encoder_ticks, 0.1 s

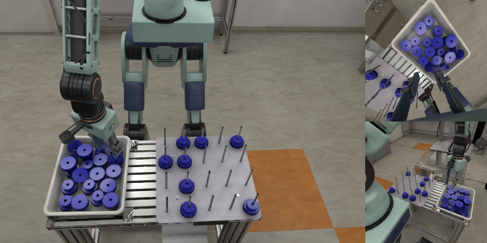R joints 28 47 10 102 -13 40 19, 453 -169 159, -14 3 -99, -49 -87 4, 44. Torso joints 346. Base. Camera 958 -6 871, -64 6 -76, 5 100 4
2371,2584,2158,3210,1900,2506,2264,44,346,0,0,2048

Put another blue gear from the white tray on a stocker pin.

2413,2631,2142,3143,1904,2483,2240,44,346,0,0,2048
